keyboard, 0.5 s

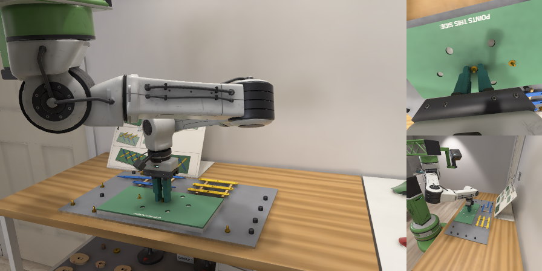R -138 420 897, 0 100 0, -93 0 37, 20. Base. Camera 461, -1 25 97, 100 4 0

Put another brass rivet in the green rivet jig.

> a38 r32 w5
